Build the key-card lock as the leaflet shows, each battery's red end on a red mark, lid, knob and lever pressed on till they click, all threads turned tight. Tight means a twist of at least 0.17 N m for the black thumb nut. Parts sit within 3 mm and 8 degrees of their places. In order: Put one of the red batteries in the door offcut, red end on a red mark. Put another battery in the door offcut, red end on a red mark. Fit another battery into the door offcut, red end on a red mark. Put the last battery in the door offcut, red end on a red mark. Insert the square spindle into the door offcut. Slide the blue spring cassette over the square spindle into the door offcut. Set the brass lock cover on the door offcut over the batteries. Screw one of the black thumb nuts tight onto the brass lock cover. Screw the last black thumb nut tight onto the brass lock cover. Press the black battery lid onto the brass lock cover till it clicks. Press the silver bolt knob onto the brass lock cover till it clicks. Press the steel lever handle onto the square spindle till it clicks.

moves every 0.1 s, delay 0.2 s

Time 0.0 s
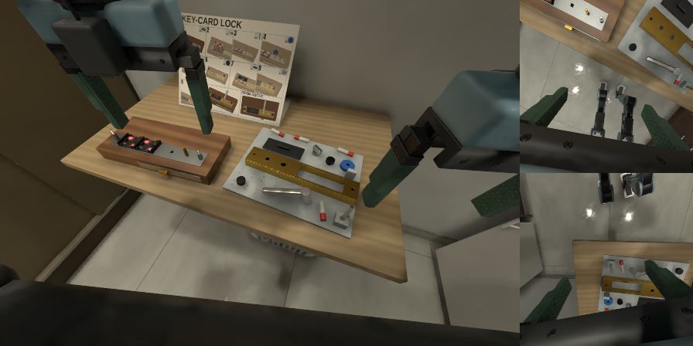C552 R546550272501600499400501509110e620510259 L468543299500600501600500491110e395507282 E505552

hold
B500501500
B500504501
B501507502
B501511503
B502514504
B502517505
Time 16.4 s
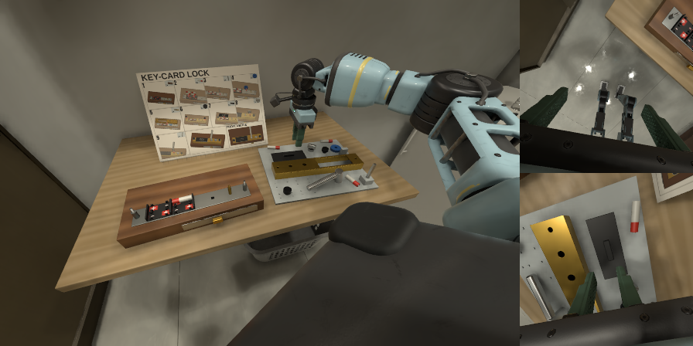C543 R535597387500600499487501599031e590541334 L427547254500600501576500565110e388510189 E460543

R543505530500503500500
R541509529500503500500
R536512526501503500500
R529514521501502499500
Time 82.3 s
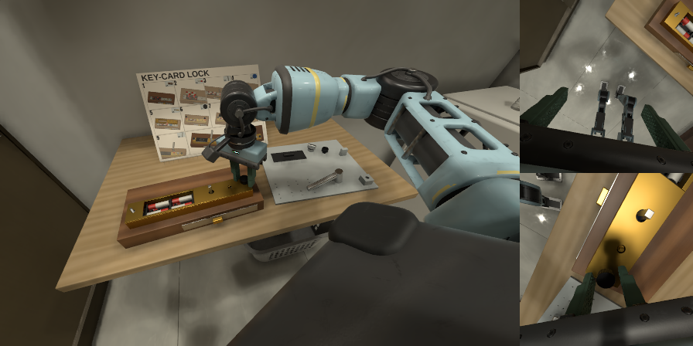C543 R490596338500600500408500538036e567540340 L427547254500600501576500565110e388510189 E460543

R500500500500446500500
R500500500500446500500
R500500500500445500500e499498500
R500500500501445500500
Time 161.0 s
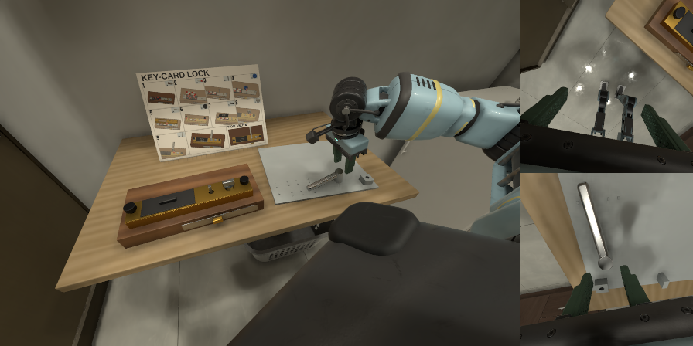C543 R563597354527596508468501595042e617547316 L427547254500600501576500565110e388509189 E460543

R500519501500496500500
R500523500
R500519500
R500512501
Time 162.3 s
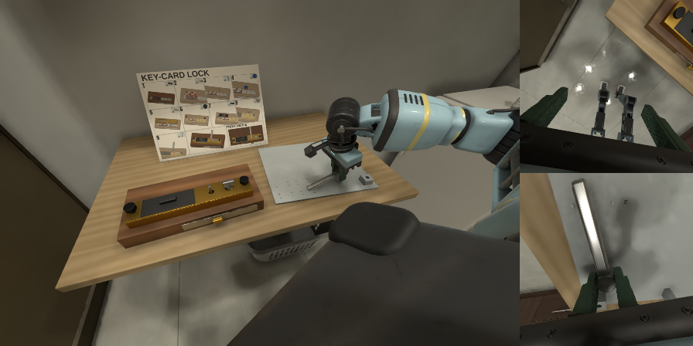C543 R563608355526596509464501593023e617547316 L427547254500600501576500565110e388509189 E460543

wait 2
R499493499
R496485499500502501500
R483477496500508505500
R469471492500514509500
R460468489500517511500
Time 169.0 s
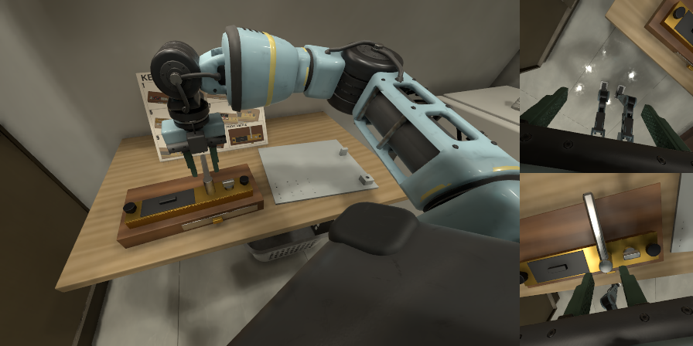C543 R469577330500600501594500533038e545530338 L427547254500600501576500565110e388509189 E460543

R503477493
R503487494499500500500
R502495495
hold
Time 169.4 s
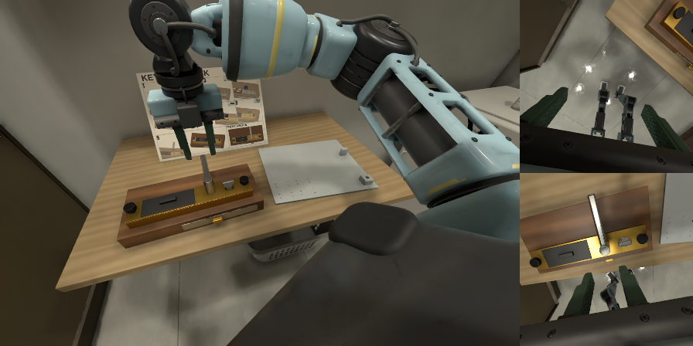C543 R470564327500600501594500533038e545523336 L427547254500600501576500565110e388509189 E460543

R500500500
hold
hold
hold
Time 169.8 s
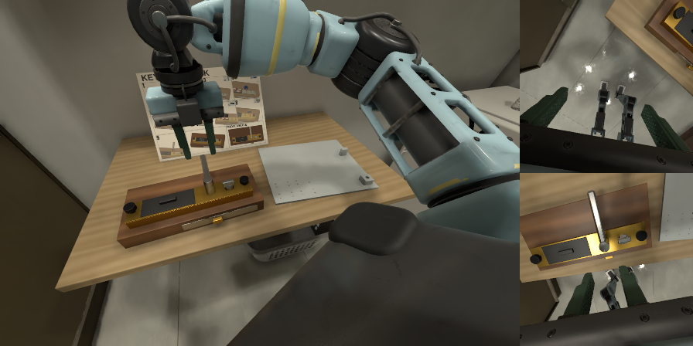C543 R470563326500600500594500533038e545522336 L427547254500600501576500565110e388509189 E460543

R500500500
hold
hold
hold
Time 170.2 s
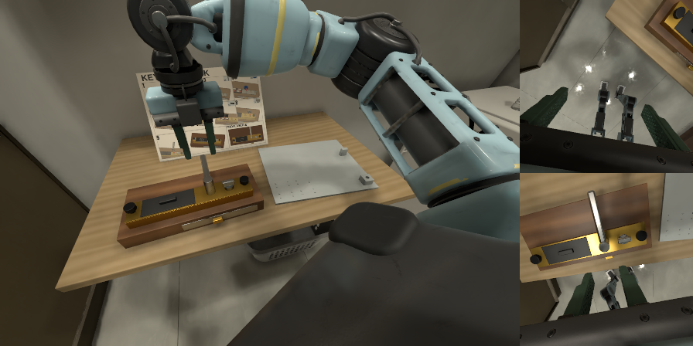C543 R470563326500600500594500533038e545522336 L427547254500600501576500565110e388509189 E460543

hold
hold
hold
hold
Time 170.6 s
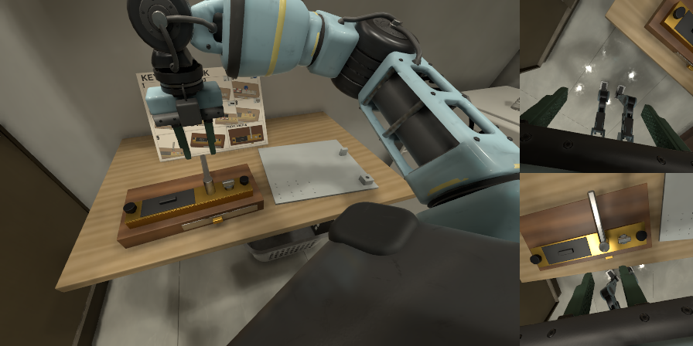C543 R470563326500600500594500533038e545522336 L427547254500600501576500565110e388509189 E460543

done
